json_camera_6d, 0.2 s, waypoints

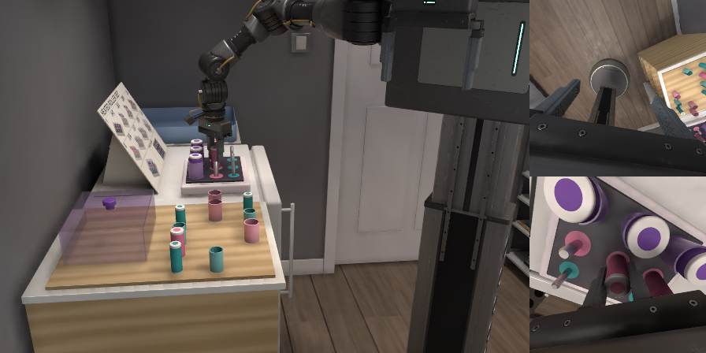R -156 -65 1632, 0 93 36, -71 -26 65, 30. L 241 -149 766, 0 93 37, -85 -19 49, 110. Base. Camera 622, 0 -93 -37
{"right": {"position": [-0.156, -0.065, 1.632], "rotation": [-0.700, 0.259, -0.665, -0.714, -0.257, 0.651], "gripper": 0.030}, "left": {"position": [0.241, -0.149, 0.766], "rotation": [-0.530, 0.310, -0.789, -0.848, -0.195, 0.493], "gripper": 0.110}, "base": [0.000, 0.000, 0.000]}

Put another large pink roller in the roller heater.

{"right": {"position": [-0.156, -0.064, 1.633], "rotation": [-0.698, 0.262, -0.666, -0.716, -0.261, 0.648], "gripper": 0.048}, "left": {"position": [0.240, -0.149, 0.766], "rotation": [-0.530, 0.310, -0.789, -0.848, -0.195, 0.493], "gripper": 0.110}, "base": [0.000, 0.000, 0.000]}
